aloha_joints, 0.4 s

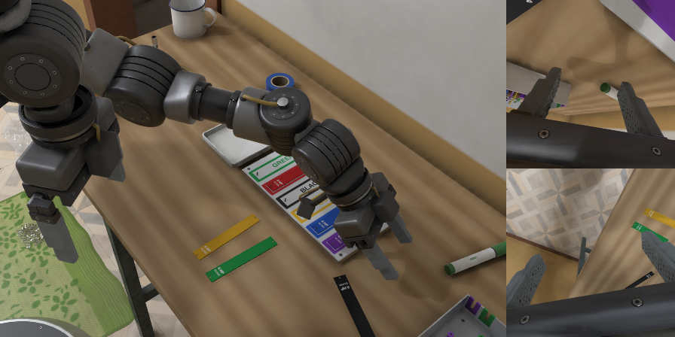R joints 138 -8 -130 103 -35 37 -158, 457 8 274, 0 0 -100, 0 100 0, 110. L joints 54 7 -17 44 -29 -51 29, 817 209 44, 62 -13 -77, 21 98 0, 66. Torso joints 783. Camera 734 -327 746, -18 67 -72, 97 26 0
[0.935, 0.122, -0.300, 0.768, -0.509, -0.883, 0.514, 0.60, 2.402, -0.138, -2.262, 1.796, -0.605, 0.644, -2.751, 1.00, 0.783]

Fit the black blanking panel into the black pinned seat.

[0.907, 0.084, -0.277, 0.875, -0.576, -1.047, 0.587, 0.50, 2.402, -0.137, -2.262, 1.796, -0.605, 0.643, -2.751, 1.00, 0.783]
